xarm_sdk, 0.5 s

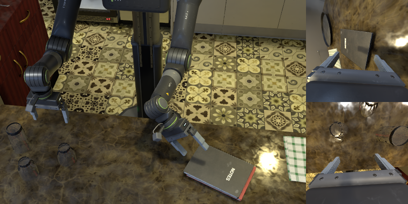R 641 -235 130, 0 0 -100, 0 -100 0, 110. L 675 298 73, 28 69 -67, -25 -62 -74, 110. Camera 1482 296 1175, -67 -12 -73, -15 99 -2
right.set_servo_cartesian([640.8, -234.9, 129.8, 179.9, 0.1, 0.0])
right.set_gripper_position(850)
left.set_servo_cartesian([674.5, 298.3, 72.5, -132.2, -0.1, -22.2])
left.set_gripper_position(848)

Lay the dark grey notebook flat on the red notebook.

right.set_servo_cartesian([640.7, -235.5, 129.8, 179.9, 0.1, 0.0])
left.set_servo_cartesian([662.4, 267.9, 147.1, -132.1, 0.0, -22.1])
